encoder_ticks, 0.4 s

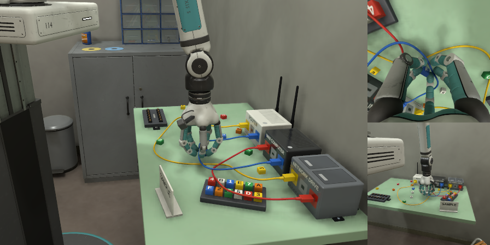R joints -8 59 108 -4 10 -97, 523 62 39, 5 -1 -100, -33 95 -2, 24, tips 0 -19 144, 19 -6 144, 11 15 144, -9 19 145, -20 -10 145. Torso joints 861. Base. Camera 658 -753 472, -20 90 -39, 97 23 1
1959,2721,3272,2003,2167,941,24,0,-19,144,19,-6,144,11,15,144,-9,19,145,-20,-10,145,861,0,0,2048

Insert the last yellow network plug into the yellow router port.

1959,2726,3269,2002,2165,941,22,0,-20,145,19,-6,144,11,16,145,-11,16,145,-18,-6,145,861,0,0,2048
